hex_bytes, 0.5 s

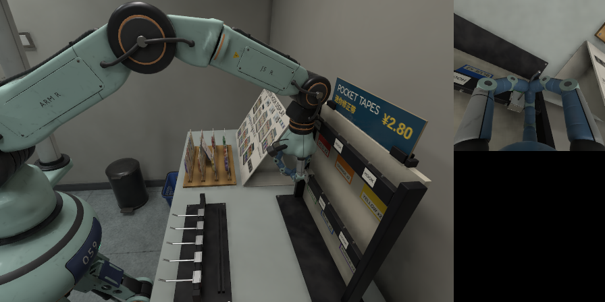R 179 396 497, 0 100 2, -1 -2 100, 0, tips 0 -10 132, 6 4 132, -5 4 132. Base. Camera 530, -1 53 85, 100 2 0

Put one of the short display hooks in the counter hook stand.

802800804800800800E2880073E84A8F388C871702899870800800800
